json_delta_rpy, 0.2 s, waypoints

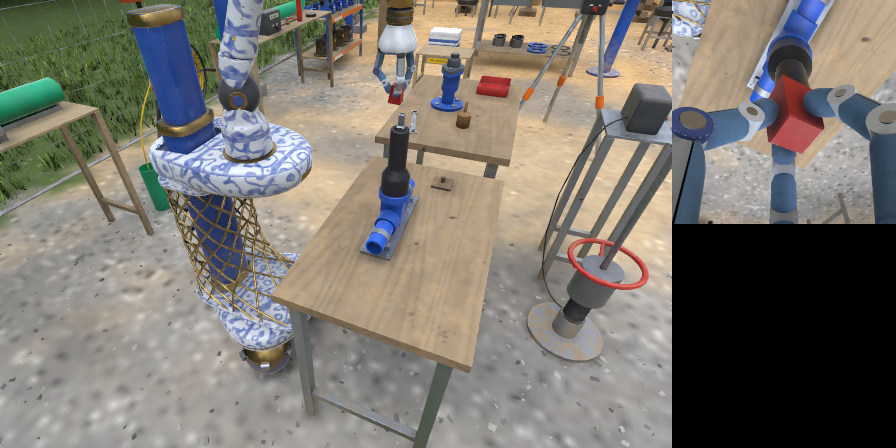R 460 110 1104, 0 1 -100, 100 -1 0, 21, tips 0 -13 144, 21 11 146, -16 9 146. Base. Camera 712 -793 1433, -33 70 -64, 91 41 -2

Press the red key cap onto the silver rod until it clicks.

{"arm": {"position": {"x": 25.0, "y": -27.5, "z": 10.8}, "rotation": {"roll": 0.0, "pitch": -0.1, "yaw": 0.5}, "grip": 0.05, "thumb": {"thumb_x": 0.0, "thumb_y": 19.8, "thumb_z": -12.0}, "index": {"index_x": -33.9, "index_y": -15.3, "index_z": -22.0}, "middle": {"middle_x": 33.0, "middle_y": -15.1, "middle_z": -23.0}}, "base": {"forward": -0.2, "left": 0.0, "turn_left": 0.0}}
